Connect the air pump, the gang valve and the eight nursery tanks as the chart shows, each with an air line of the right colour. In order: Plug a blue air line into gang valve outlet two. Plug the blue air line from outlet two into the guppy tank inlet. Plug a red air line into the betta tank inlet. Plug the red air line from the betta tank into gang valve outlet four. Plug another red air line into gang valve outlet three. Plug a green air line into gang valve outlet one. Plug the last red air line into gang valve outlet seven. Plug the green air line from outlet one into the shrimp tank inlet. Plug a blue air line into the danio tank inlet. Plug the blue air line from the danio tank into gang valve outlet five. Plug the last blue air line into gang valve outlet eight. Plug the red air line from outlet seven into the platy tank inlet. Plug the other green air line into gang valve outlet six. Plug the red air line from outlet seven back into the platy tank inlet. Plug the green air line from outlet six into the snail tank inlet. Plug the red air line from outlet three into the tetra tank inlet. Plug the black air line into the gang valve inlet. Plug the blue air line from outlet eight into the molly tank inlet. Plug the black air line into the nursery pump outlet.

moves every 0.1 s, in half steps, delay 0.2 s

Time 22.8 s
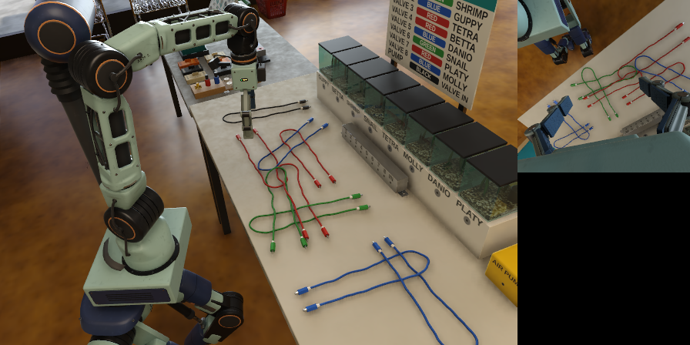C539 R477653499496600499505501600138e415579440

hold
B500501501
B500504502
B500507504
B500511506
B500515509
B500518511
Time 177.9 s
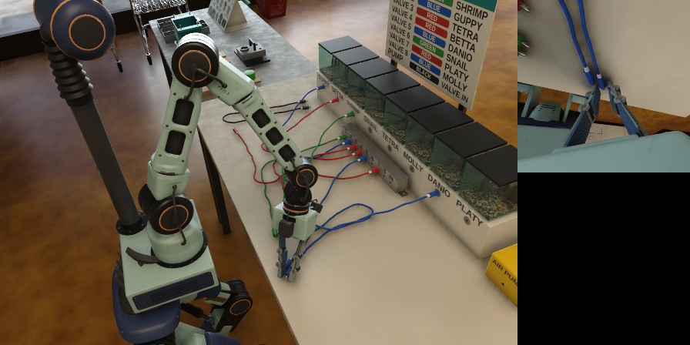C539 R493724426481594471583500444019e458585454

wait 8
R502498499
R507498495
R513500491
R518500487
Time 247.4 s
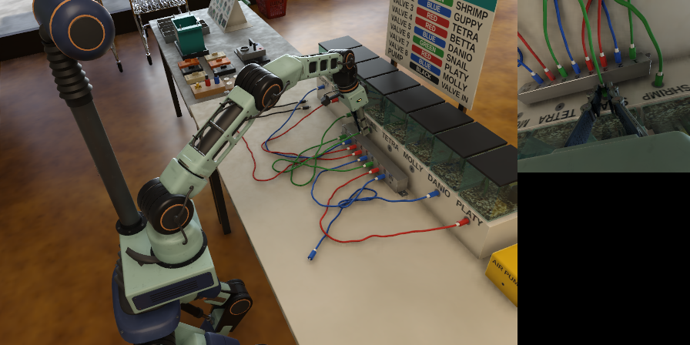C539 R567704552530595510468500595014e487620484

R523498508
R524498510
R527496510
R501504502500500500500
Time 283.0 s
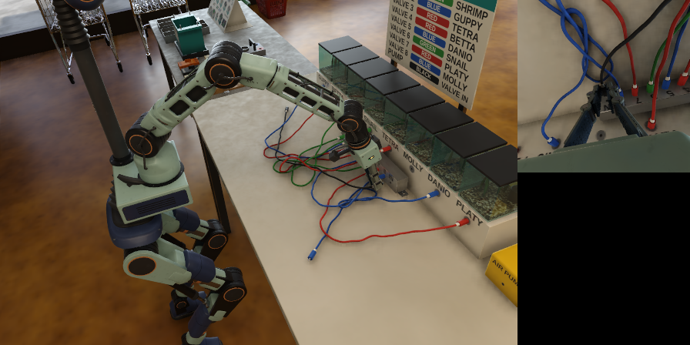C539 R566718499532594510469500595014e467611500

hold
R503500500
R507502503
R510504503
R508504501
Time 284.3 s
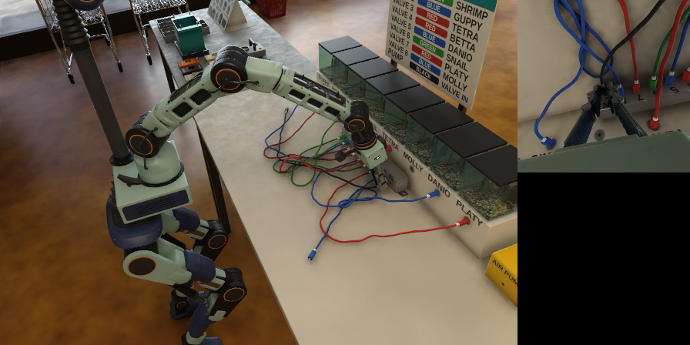C539 R570719500532594511468500595014e470614501

R512500504
R513500505
R515500507
R517498507
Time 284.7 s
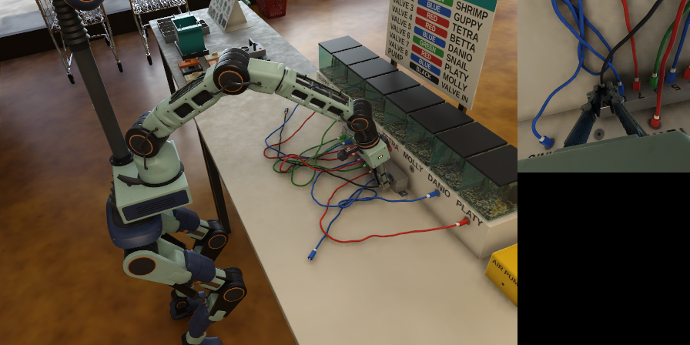C539 R572719501531595511468500595014e471616501

R520498508
R524498510
R527498510
R524498510
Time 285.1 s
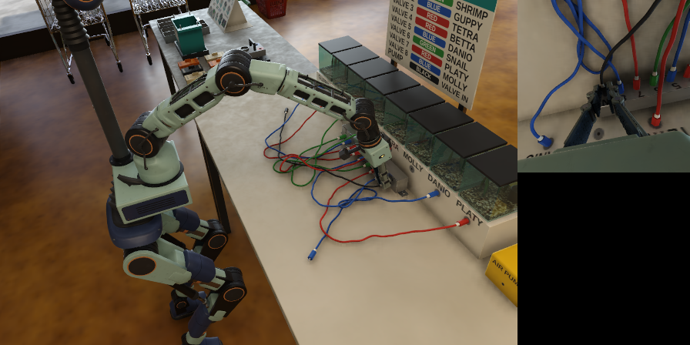C539 R573719501530595510468500595014e472618502

R528496512
R503502500500500500500
hold
hold
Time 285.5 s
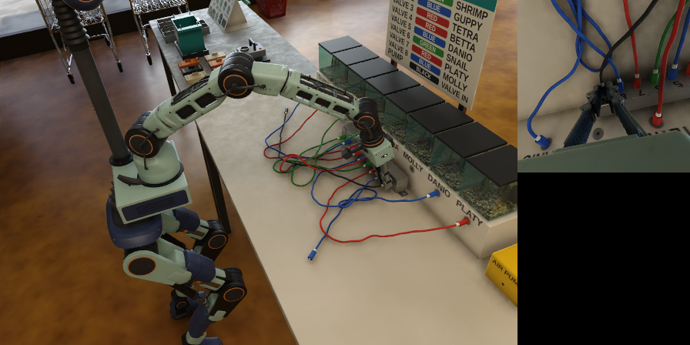C539 R574719501528595510468500595014e474620502

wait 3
R500502500
R500502500500500500510
R499502498500500500508
hold
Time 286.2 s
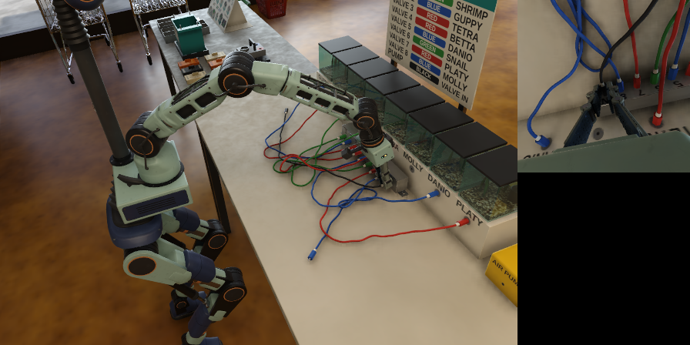C539 R574719501529595510468500595014e473619502

hold
R498496501
R490478497
R477456492
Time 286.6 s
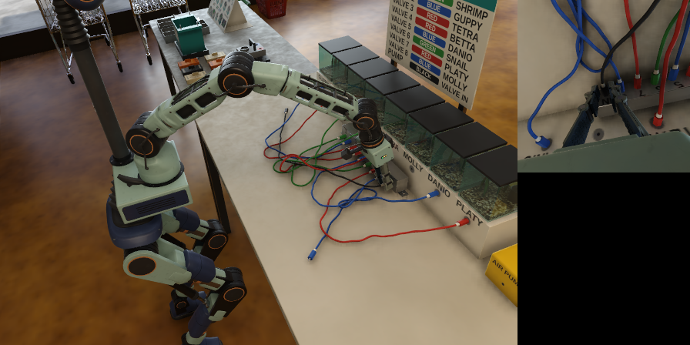C539 R574720501529595510468500595022e473619502

R450430482
R424416473500500497500
R411416468502500496500
R409428469502500496500
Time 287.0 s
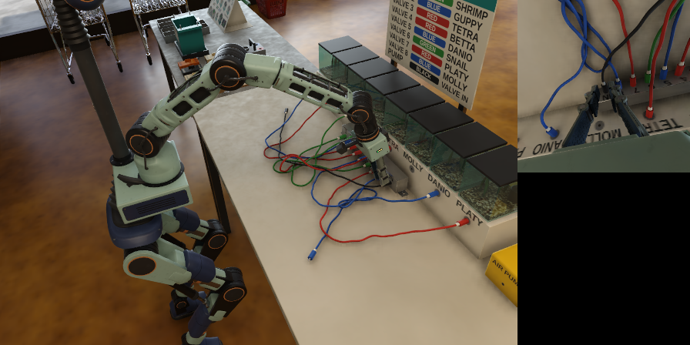C539 R568711499529595510468500595022e467611502

R431448476
R455468485
R481488494
R494498499501500502500
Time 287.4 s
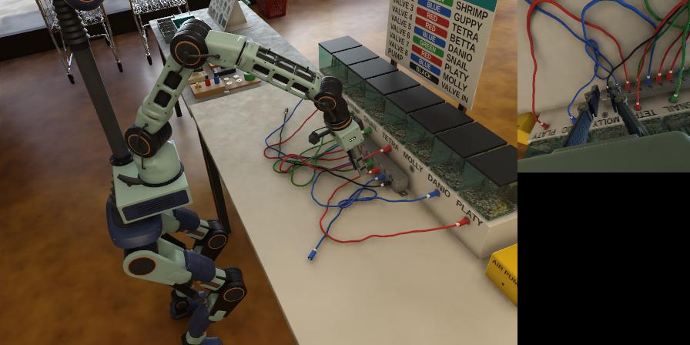C539 R550695493533594510468501595022e448594500

hold
hold
hold
B500496500
B500490500
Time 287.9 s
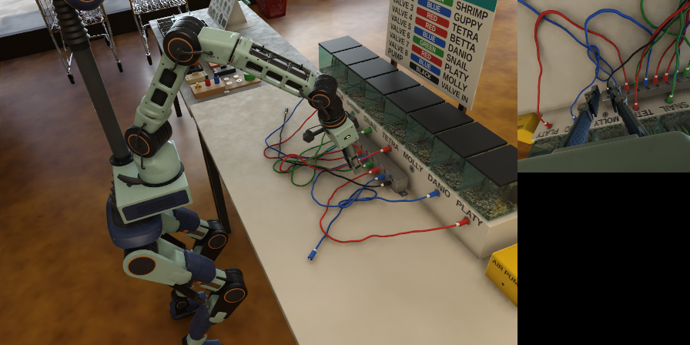C539 R548693492533594511468500595022e446593500

B501483500
B501478500
B501473501
B501469501
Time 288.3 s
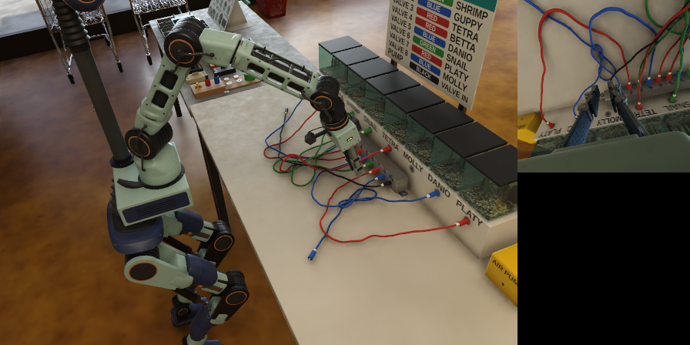C539 R549693489533594511468500595022e447593496

B501466501
B502466500
B502467501
B501470501
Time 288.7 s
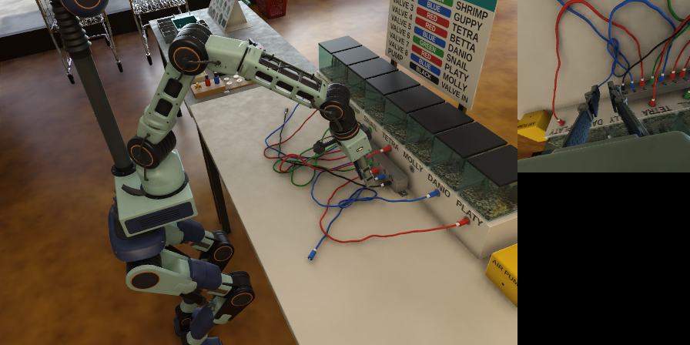C539 R554694477532594511468500595022e452593484

B501473501
B501478500
B501483500
B500490500
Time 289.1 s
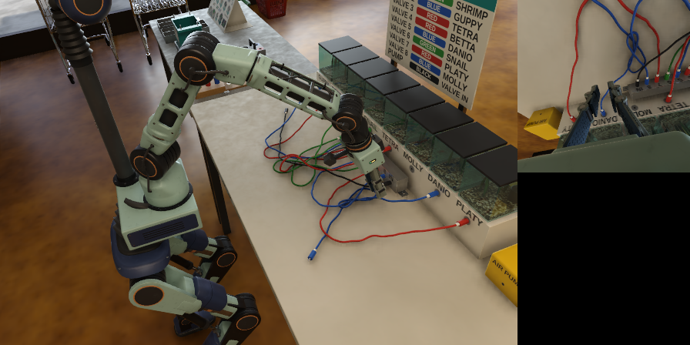C539 R558693465532594511468500595022e457593472

hold
hold
hold
hold
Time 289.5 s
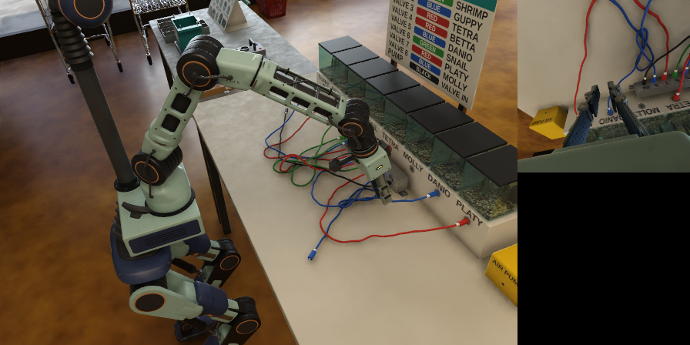C539 R560694460532594511468500595022e458593467

hold
R487508495500512500500
R473518490500528500508
R455520485500548500500
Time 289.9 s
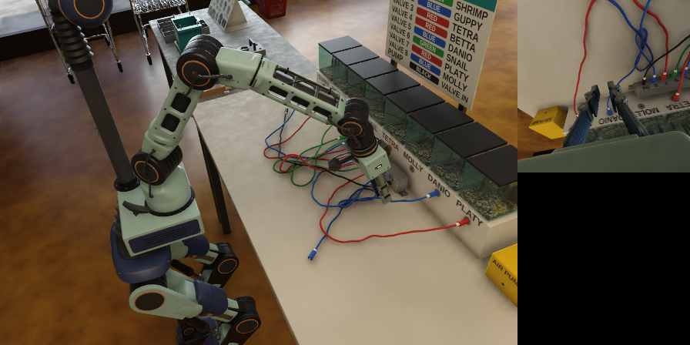C539 R560694460533594511469500595022e458593467

R444518483500566500500
R440516484500574500500
R445514485500576500500
R451514486500576503500
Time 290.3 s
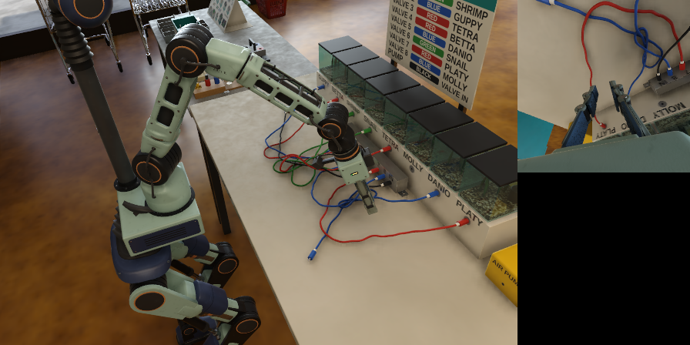C539 R550698457535594497509500600030e453588474

R455514488500576503500
R456514487498578501500
R456514487498578501500
R458514486500576500500
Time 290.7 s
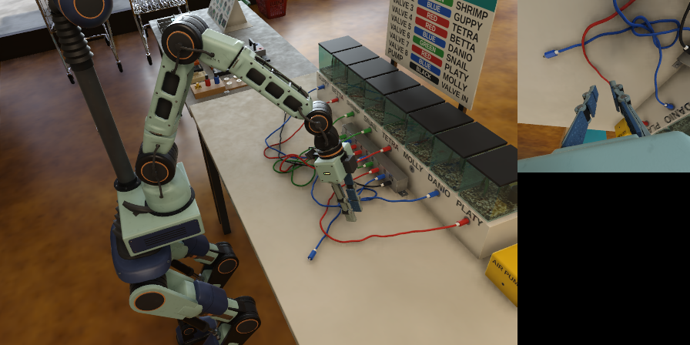C539 R539701454527594480561499579030e449586485

R458514486500576500500
R457514484500578503500
R458516486500578503500
R456518483500576500500
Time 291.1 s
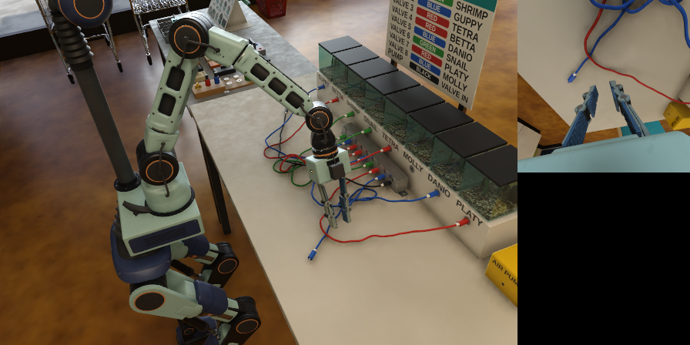C539 R529704451512594468594499533030e452587494

R450520482500574500500
R446528479500574500500
R451536479500566500500
R465536486498544501500e528518497
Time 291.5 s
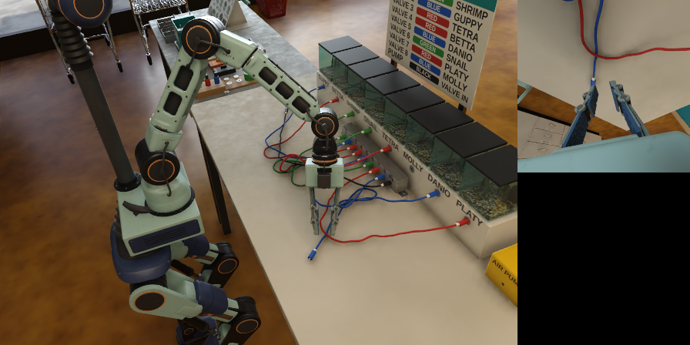C539 R519708447492594467597500476030e457591498

R485530493500518500500e521514495
R494520499500506500500e512508499
R497510500
hold
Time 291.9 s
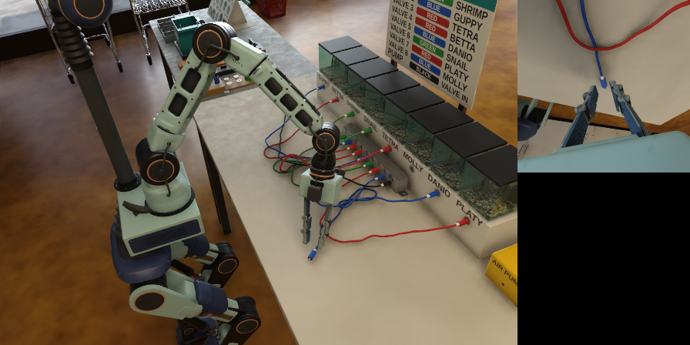C539 R513715445483594470587500451030e463595499

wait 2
R502502499
R500506497500504500500
R499508496500506500500
R498508494500506500500
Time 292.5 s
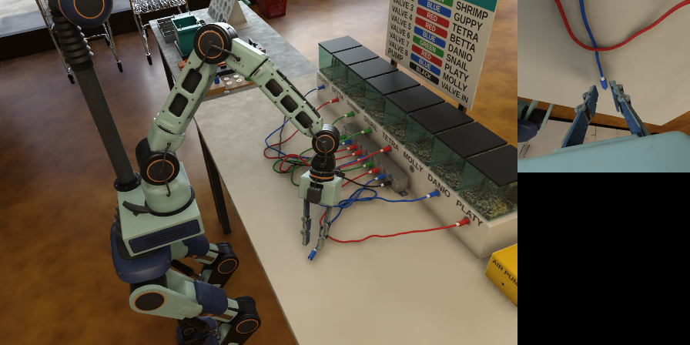C539 R513716445483594470587500450030e464596499

R499508496500504500500
R500508497
R500510500
R500510500
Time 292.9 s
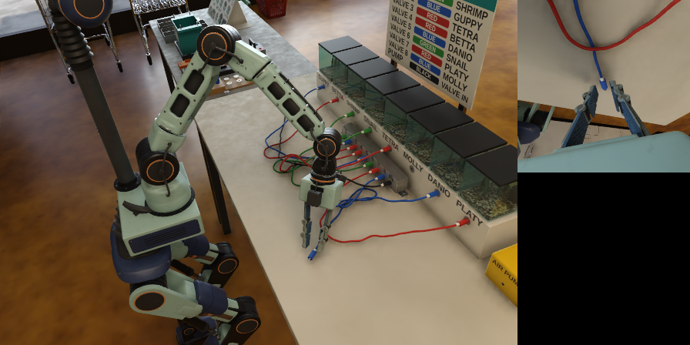C539 R513718444482594471585500447030e466597499

R500510500
R500510500
R500510500
R500510500
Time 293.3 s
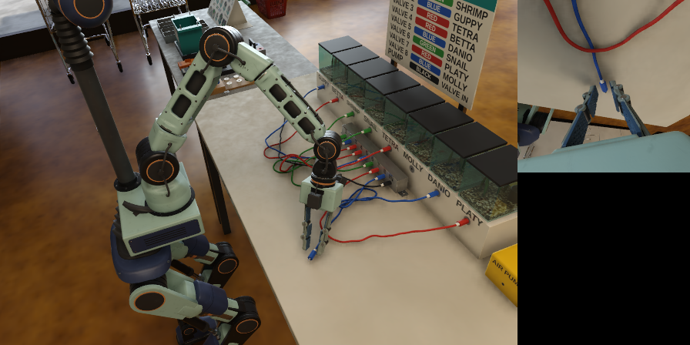C539 R513720444482594471585500447030e467598499

R500510500
R500510500
R500510500
R500510500
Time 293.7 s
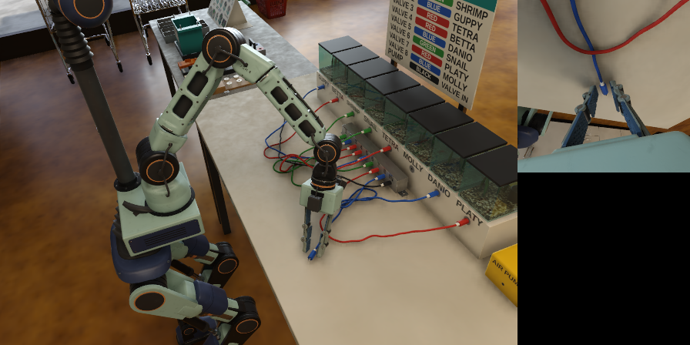C539 R513722444482594471585500447030e468599499

R500500500
hold
hold
hold
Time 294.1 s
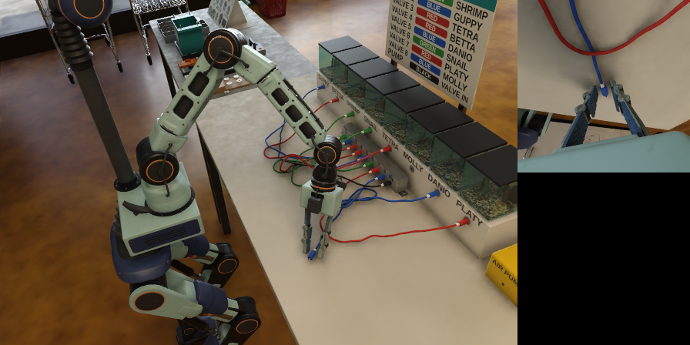C539 R513723444482594471585500447030e469600499

hold
hold
hold
hold
R498502501500500500470
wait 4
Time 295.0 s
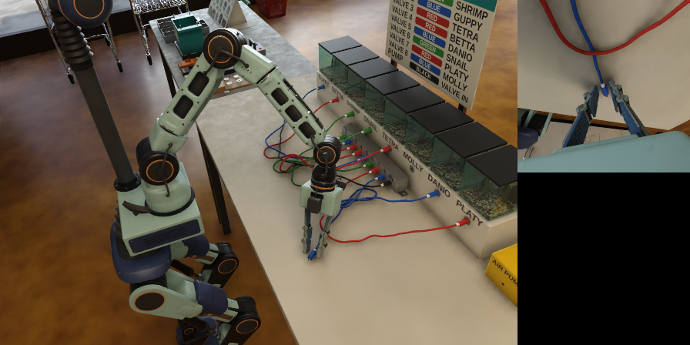C539 R512723444482594471585500447021e469599499

hold
R500498500
R500490500
R500480500
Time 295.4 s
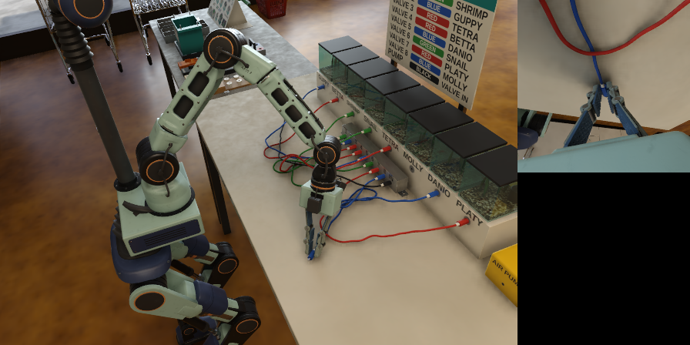C539 R512724444482594471585500447014e469600499

R500466500
R500452500
R502446499
R500446500
